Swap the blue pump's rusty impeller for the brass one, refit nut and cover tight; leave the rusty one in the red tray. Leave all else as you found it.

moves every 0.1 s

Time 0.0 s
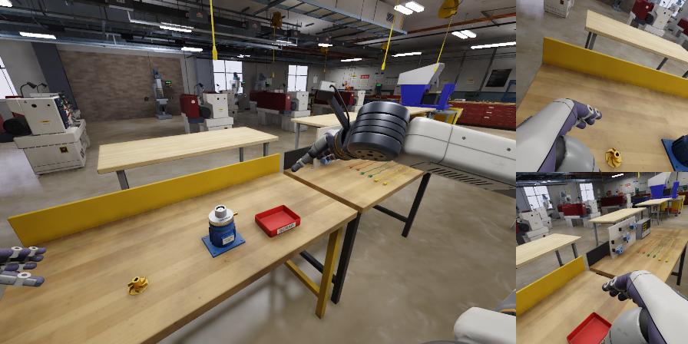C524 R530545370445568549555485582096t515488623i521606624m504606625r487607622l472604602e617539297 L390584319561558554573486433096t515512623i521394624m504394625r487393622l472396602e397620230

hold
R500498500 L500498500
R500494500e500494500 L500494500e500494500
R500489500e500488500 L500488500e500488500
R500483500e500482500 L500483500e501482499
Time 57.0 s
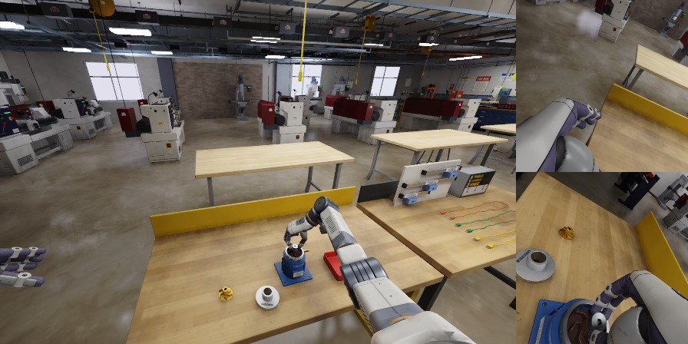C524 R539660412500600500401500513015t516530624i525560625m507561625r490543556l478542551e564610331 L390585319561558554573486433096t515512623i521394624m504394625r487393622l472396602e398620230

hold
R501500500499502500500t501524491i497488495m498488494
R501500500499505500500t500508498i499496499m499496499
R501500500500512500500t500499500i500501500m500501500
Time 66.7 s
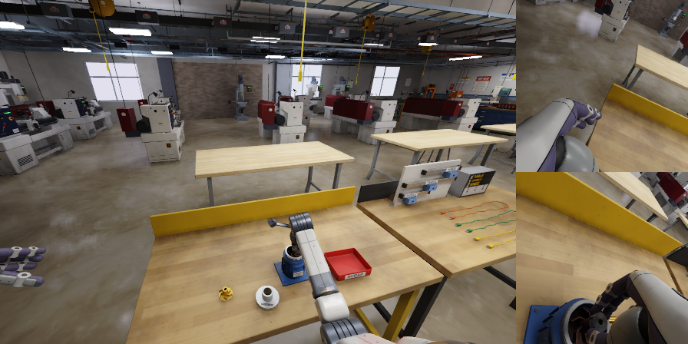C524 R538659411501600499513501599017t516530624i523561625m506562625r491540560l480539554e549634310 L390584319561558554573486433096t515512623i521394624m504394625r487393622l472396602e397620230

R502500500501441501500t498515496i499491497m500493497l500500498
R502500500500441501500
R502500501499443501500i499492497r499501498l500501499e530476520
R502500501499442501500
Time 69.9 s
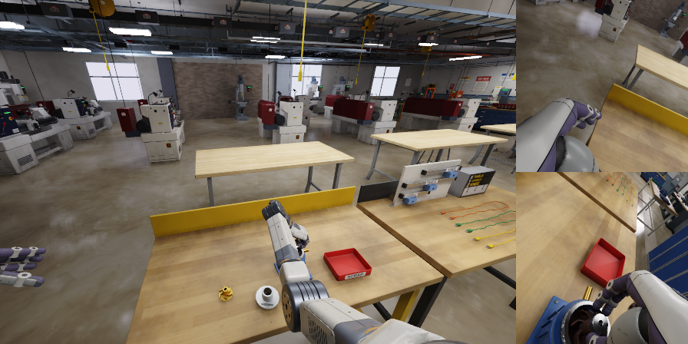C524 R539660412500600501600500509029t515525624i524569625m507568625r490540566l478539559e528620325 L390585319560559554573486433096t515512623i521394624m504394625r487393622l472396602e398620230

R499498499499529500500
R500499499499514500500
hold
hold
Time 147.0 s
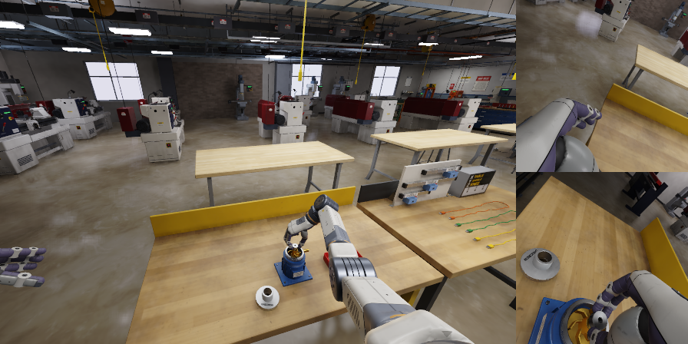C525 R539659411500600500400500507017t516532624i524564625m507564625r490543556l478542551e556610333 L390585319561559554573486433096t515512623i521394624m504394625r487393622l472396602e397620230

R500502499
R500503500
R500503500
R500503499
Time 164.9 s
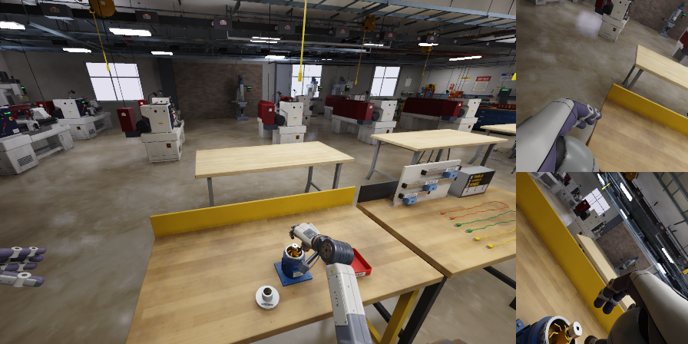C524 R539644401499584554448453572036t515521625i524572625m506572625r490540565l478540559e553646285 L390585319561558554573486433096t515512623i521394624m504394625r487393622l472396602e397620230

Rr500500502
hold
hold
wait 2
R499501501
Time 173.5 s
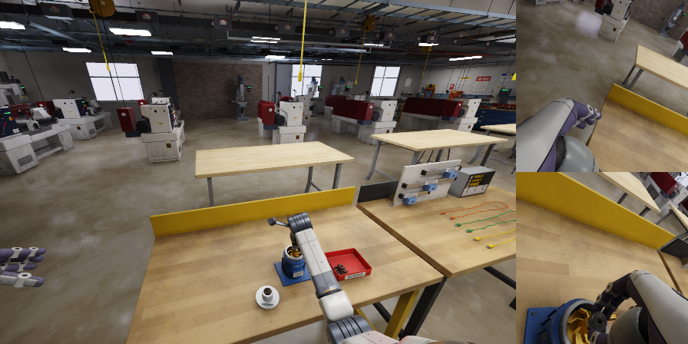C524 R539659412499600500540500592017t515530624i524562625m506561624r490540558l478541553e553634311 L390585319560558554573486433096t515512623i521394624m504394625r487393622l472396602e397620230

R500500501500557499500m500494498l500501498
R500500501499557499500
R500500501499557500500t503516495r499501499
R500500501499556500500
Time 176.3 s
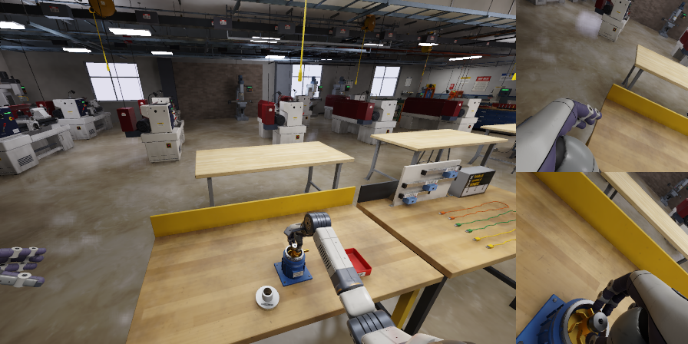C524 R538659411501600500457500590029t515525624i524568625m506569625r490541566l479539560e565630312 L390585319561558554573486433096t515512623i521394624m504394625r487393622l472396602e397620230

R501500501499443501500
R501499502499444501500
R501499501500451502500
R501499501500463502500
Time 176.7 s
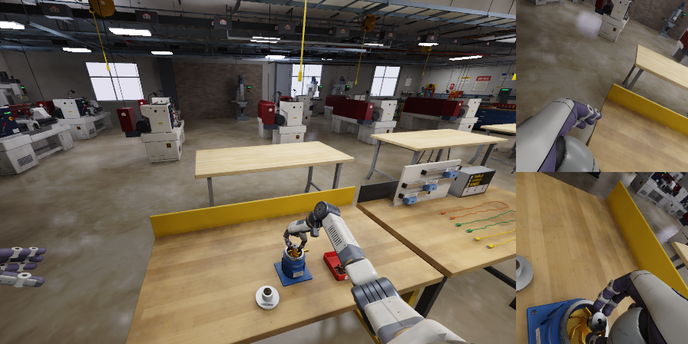C524 R538659411500600500408500540029t515525624i524568625m506569625r490540566l479539560e570618323 L390585319560558554573486433096t515512623i521394624m504394625r487393622l472396602e397620230

R501499500500478501500
hold
hold
hold
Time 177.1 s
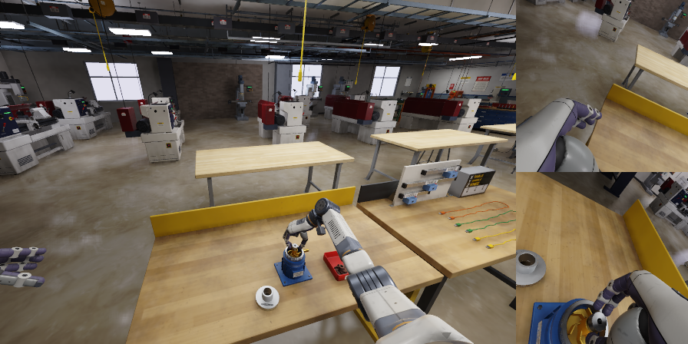C524 R539659412500600501404500528029t515525624i524568625m506569625r490540566l479539560e568613328 L390585319561558554573486433096t515512623i521394624m504394625r487393622l472396602e397620230

hold
Rt500504500i500496500m500495500
hold
R500500500500501500500i500496500m500495500
R500500500500502500500t500503500i500495500m500495500
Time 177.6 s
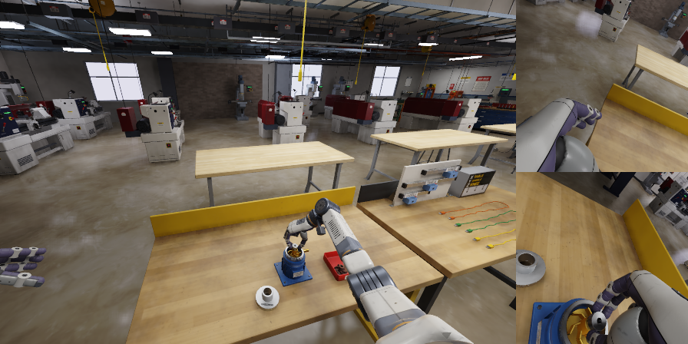C524 R539659412500600500404500528021t515528624i524565625m506564625r490540566l479539560e568614328 L390585319561558554573486433096t515512623i521394624m504394625r487393622l472396602e397620230

R500500500500504500500t500503500m500495500
R500500500500506500500t499500500i500499500m500499500
R500501500499513500500t500507498i499498499m500497498r500500499l500500499
R500501500500521500500t501514496i499495498m500495497r500500497l500500497
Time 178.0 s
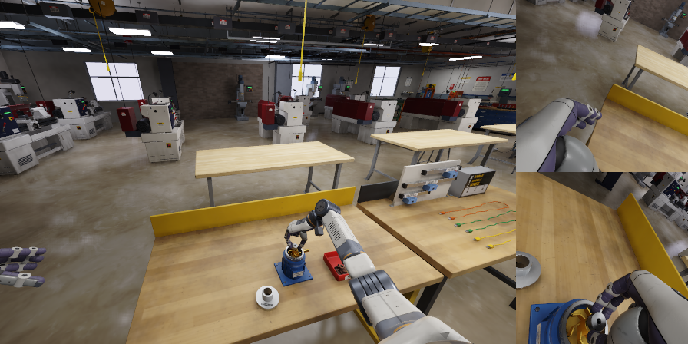C524 R539659412500600500407500538020t515528624i524564626m506562626r490540566l479539560e569616325 L390585319561558554573486433096t515512623i521394624m504394625r487393622l472396602e398620230

R500501499500532500500t502517495i499492497m500493496l501500497e505524476
R500500499500542500500t503513496i499494498m500494497r500500497
R500500500500550500500t503512497m500494498r500500497l501501497
R499500500500554500500t504513497i499493498m499493498e485526476
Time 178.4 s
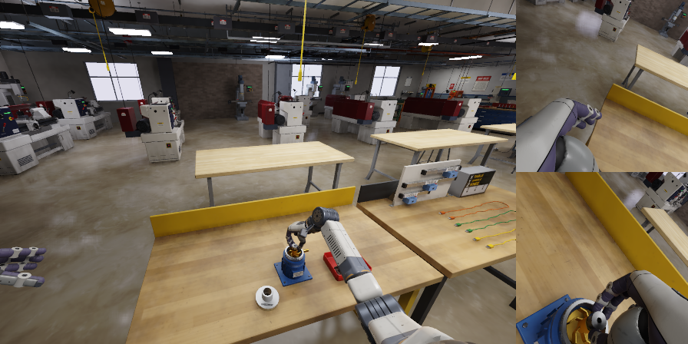C524 R539659412500600500439500580017t514530624i524563625m507562625r490540562l479539556e570625315 L390585319561558554573486433096t515512623i521394624m504394625r487393622l472396602e397620230

R499500500500556500500t503515496i499491498m499492498r500500497
R499500500500556500500t504516495m499492497r500500497l500500498
R499501500500557499500m500493497l500500498
R499501501500557499500i498491497r499501498l500500498
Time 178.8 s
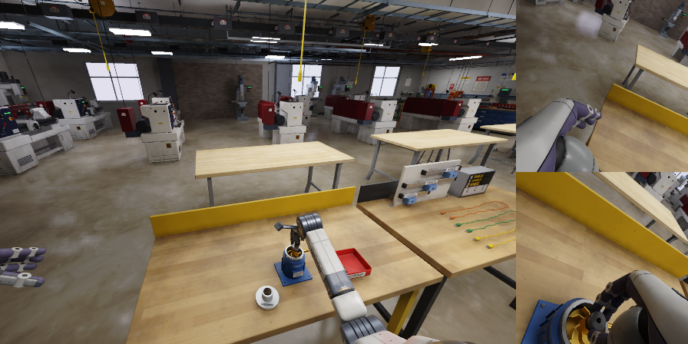C524 R539659411499600500511500599016t515530624i525563625m506560625r491540558l479540553e558633311 L390585319560558554573486433096t515512623i521394624m504394625r487393622l472396602e397620230

R498500501500557499500
R498500501500556499500
R499500501499556499500m500495498r500501499l500501499
R499500502499556499500
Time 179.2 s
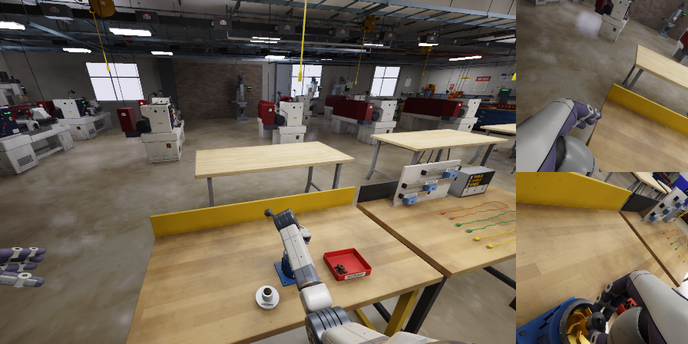C524 R539659411499600501578501563016t514530624i524562625m506560625r490541557l479540552e539630316 L390585319560558554573486433096t515512623i521394624m504394625r487393622l472396602e397620230

R499500502499557499500
R499500502499554499500i498493498r500501499l500501499
R499500502499543499500
R500500502499528499500
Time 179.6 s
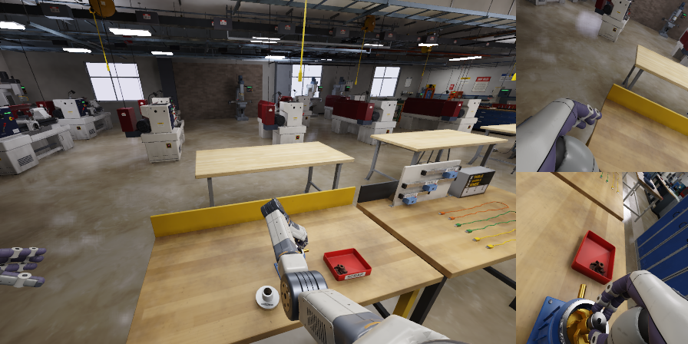C524 R539659412500600500600500497017t514530624i524562625m506561625r490542556l478542551e527614330 L390585319560558554573486433096t515512623i521394624m504394625r487393622l472396602e398620230

R500500502499514500500t506517495i499492497
R500500501500506500500
hold
hold
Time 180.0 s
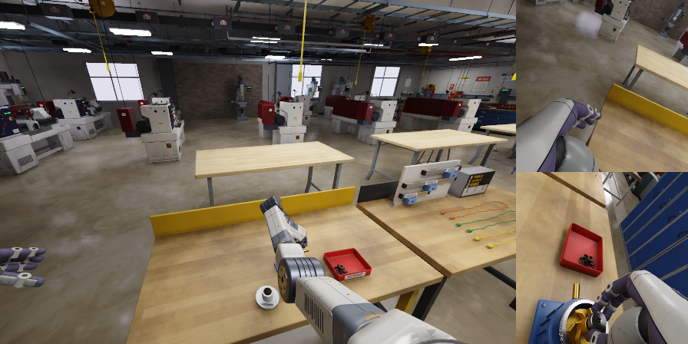C524 R538659411500600501599500484017t514530624i524563625m506561625r490542556l478542551e525609333 L390585319561558554573486433096t515512623i521394624m504394625r487393622l472396602e397620230

R500501501
hold
hold
hold
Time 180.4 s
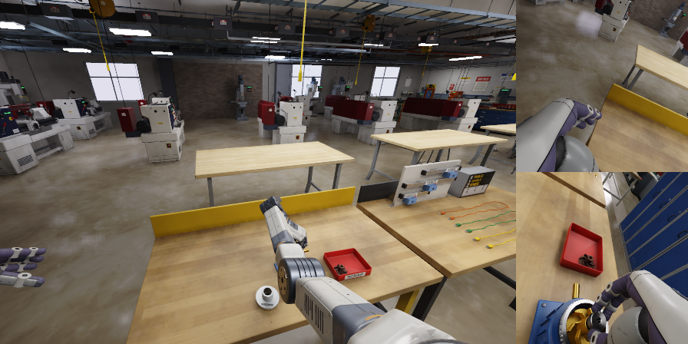C524 R538659411500600501599500483017t515530624i524563625m506561625r490542556l478542551e525609333 L390585319561558554573486433096t515512623i521394624m504394625r487393622l472396602e398620230

R501500502499498500500t505514496i498492498m500495498
R501500502499494500500t502506498i499497499m500498499
R501500502499487500500t500499500i500501500m500501500
R501500502500480500500t500497500i501503500m500503500
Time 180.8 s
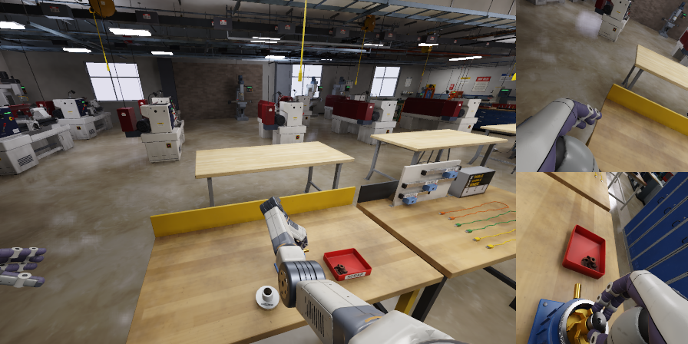C524 R539659411500600500600500491018t515529624i524563625m506561625r490542556l478542551e526612331 L390585319561558554573486433096t515512623i521394624m504394625r487393622l472396602e398620230

R500500502500469500500t500496500i500505500m500505500
R500501501499459500500i500503500
R500500499499450500500i500502500
R500499499500446500500i500501500m500503500r500498503l500499501
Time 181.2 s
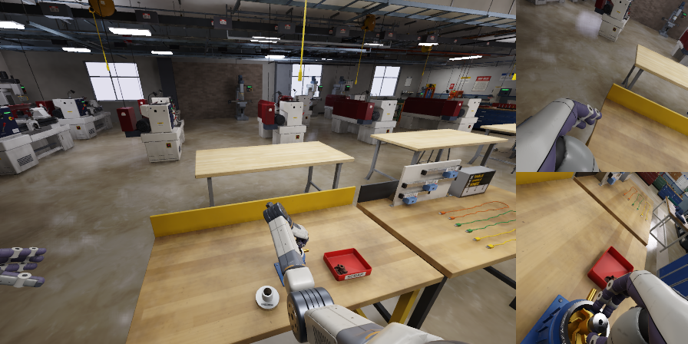C525 R539659412500600500594500533026t514525624i524567625m506566625r490542556l478542551e532626320 L390585319561558554573486433096t515512623i521394624m504394625r487393622l472396602e397620230

R500500499500443501500r500498506l501498505
R500500500500443501500r500498506l500498504e546518477
R501500501500443500500i500501500r500500503l501499506
R501500501500442500500m500501500r500500502
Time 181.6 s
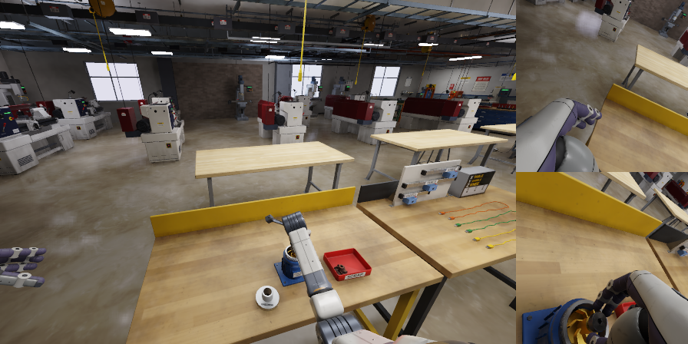C524 R539659412500600500544500590028t514525624i524568625m506568625r490540562l478540555e549634311 L390585319561558554573486433096t515512623i521394624m504394625r487393622l472396602e398620230

R501500500500442501500r500500502l501499504
R500499500500443502500l500500502
R500500500500442501500r500500502l500500501
R501500501500443501500r500500502
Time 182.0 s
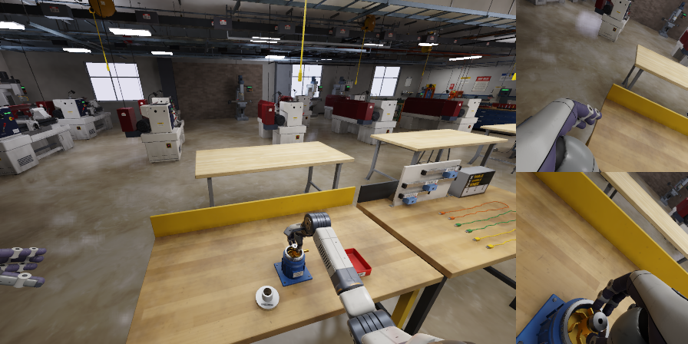C524 R538660411501600500457501590029t514525624i524569625m506569625r490540564l479539559e566629313 L390585319561558554573486433096t515512623i521394624m504394625r487393622l472396602e397620230

R501500501499443501500
R501499502499445502500e499466536
R500498501500457502500
R500498500500471502500
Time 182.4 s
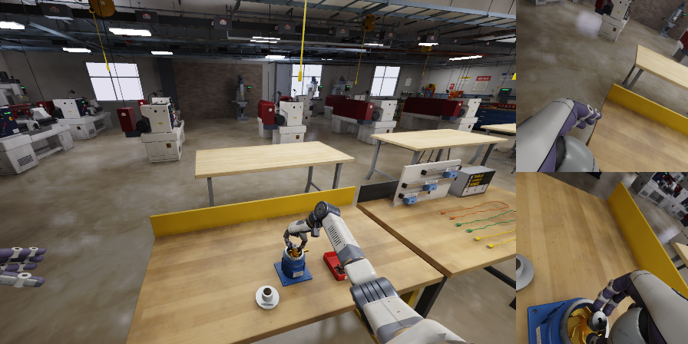C524 R538659411500600500408500540029t514525624i524569625m506569625r490540566l479539559e568617325 L390585319560559554573486433096t515512623i521394624m504394625r487393622l472396602e397620230

R501499500500486500500
hold
hold
R500500500
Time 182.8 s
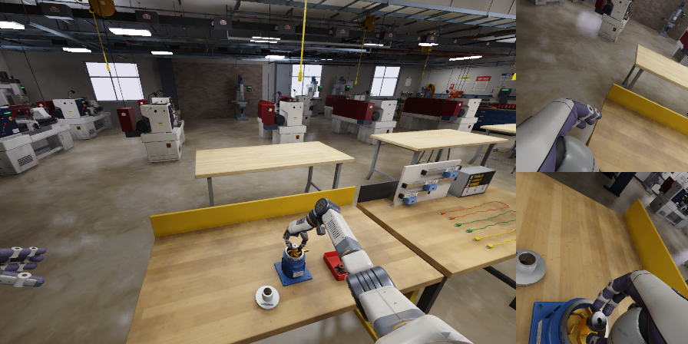C524 R539659412500600500404500528029t514525624i524569625m506569625r490540566l479539559e567614328 L390585319560558554573486433096t515512623i521394624m504394625r487393622l472396602e397620230

hold
Rt501504500i500496500m500496500
hold
Ri500496500m500496500
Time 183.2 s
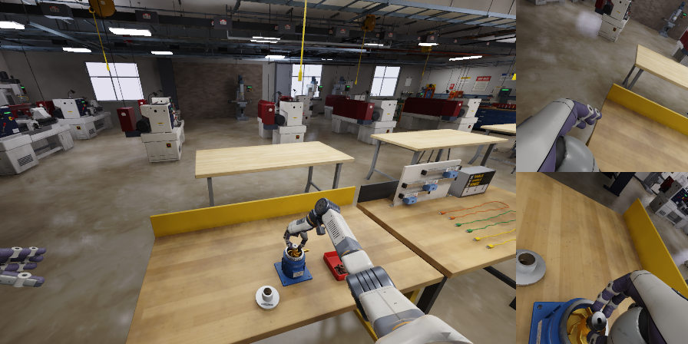C524 R539659412500600500404500528023t515528624i524565625m506566625r490540566l479539559e567614328 L390585319561558554573486433096t515512623i521394624m504394625r487393622l472396602e397620230

R500500500500501500500t500503500i500496500m501496500
R500500500500503500500i500496500m501496500
R500500500500505500500t500498500i500498500m500496500
R500500500500509500500t500502500i499499500m500499500
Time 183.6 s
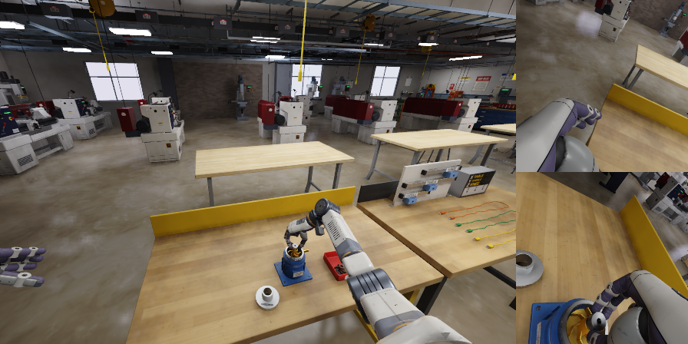C524 R539659412500600500406500533020t515527624i524563625m506562625r490540566l479539559e568615327 L390585319561558554573486433096t515512623i521394624m504394625r487393622l472396602e397620230

R500501500500516500500t501509498i499497499m499497499r500500498l500500499
R500501500500527500500t501516496i498493498m500494497r500500497l501500497
R500500499500538500500t502516495i499492497
R500500500500546500500t502516496i499491498m500492497r500500497
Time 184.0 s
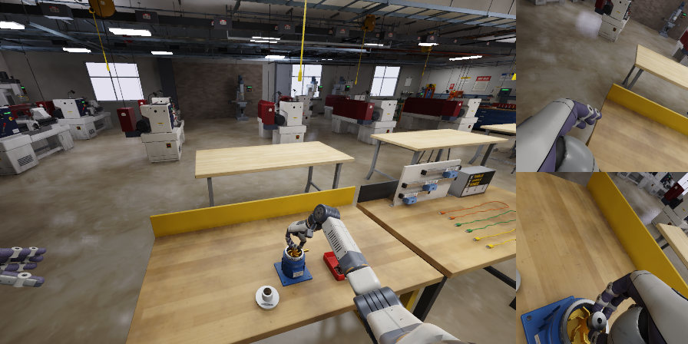C524 R539659412501600500421500561017t514530624i524563625m506562625r490540563l479539557e570621320 L390585319561558554573486433096t515512623i521394624m504394625r487393622l472396602e397620230

R500500500500552500500i499491497r500500497l500500498e491527473
R499500500500555500500l500500498
R499500500500557500500r500500497l500500498
R500500500500557500500l500501498
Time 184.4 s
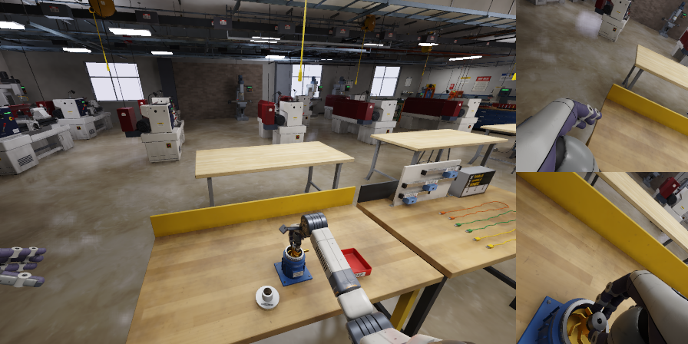C524 R539659411500600500492500600017t514530624i524562625m507562625r490540560l479539554e564631311 L390585319560558554573486433096t515512623i521394624m504394625r487393622l472396602e397620230

R500500500500557500500t504516495r500501497l500501498
R499500501500557500500
R499501501500556499500l500501498
R499500501499556499500i498492498r499501499
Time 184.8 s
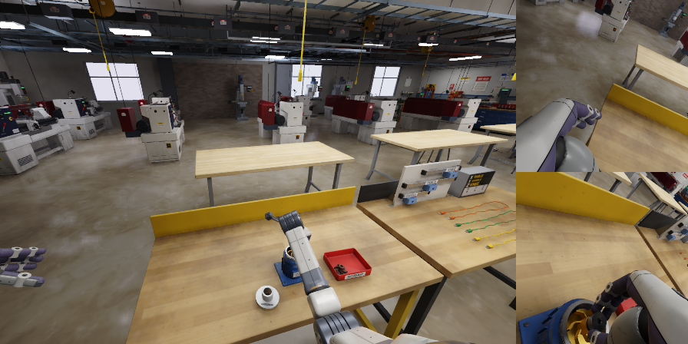C524 R539659412499600501564500576017t515530624i524562625m507561625r490541557l478541552e546633313 L390585319560558554573486433096t515512623i521394624m504394625r487393622l472396602e397620230

R499500501499557499500
R500500501499556499500
R500500501499556499500r500501499l500501499
R500500501499549499500
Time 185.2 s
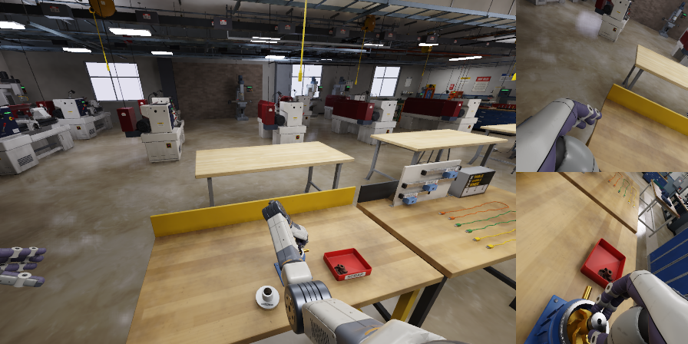C524 R539659412500600501599500510017t514529624i524561625m506561625r490542556l478542551e530621325 L390585319560558554573486433096t515512623i521394624m504394625r487393622l472396602e398620230

R500500501499536500500
R500500501499521500500
R500500501499509500500
hold
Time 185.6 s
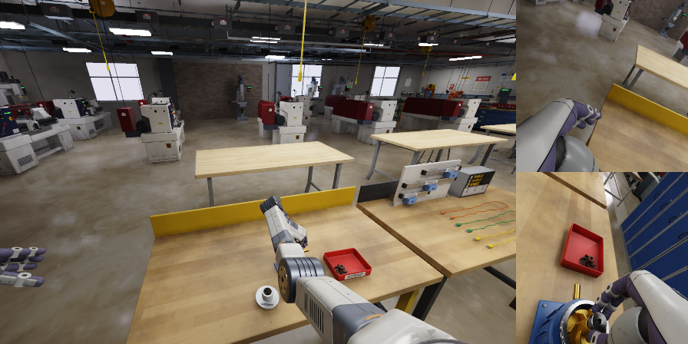C524 R539659412500600500599500484017t514530624i524561625m506561625r490542556l478542551e526609333 L390585319560558554573486433096t515512623i521394624m504394625r487393622l472396602e397620230

hold
R500500501500498500500t504513496i499495498m499495498r500501500
R500500501500495500500t501504499i500498499m500498499
R500500501499488501500t500499500i500501500m500501500r500499500
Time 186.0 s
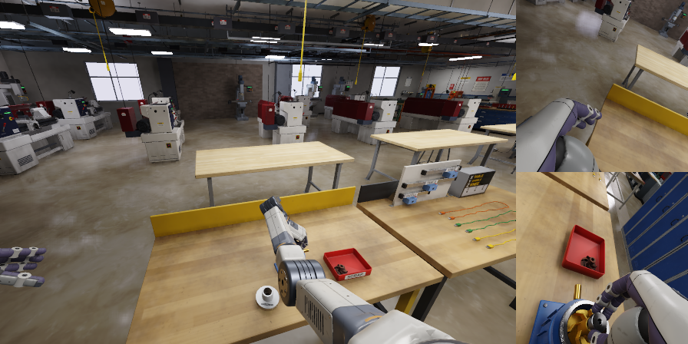C524 R539659412501600501599499487017t514529624i524562625m506562625r490543556l478542551e526610332 L390585319561558554573486433096t515512623i521394624m504394625r487393622l472396602e398620230

R500500501499480501500t500497500i500503500m501503500r500499500
R500501501499469500500t500495500i500505500m500505500
R500501500499460500500t501496500i500506500m500507500r500499504l500498503
R500501499500451500500
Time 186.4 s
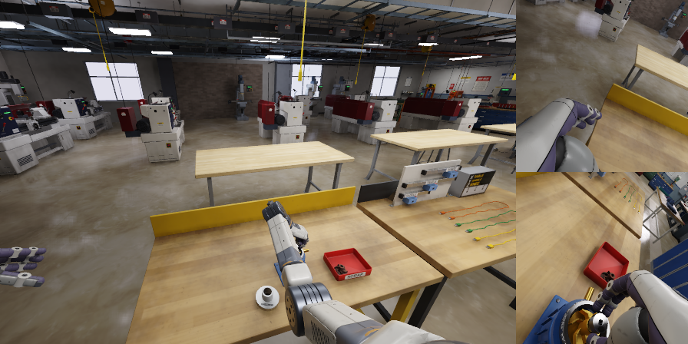C524 R539659412500600500594500533029t514524624i524567625m506568625r490541558l478541552e530622324 L390585319561558554573486433096t515512623i521394624m504394625r487393622l472396602e397620230

R500500499500445500500t501500500m500502500r500499507l501498506e538535468
R500500499500443500500l501499503
R500499500500443501500r500500504
R501500500500442501500r500500502l500500502
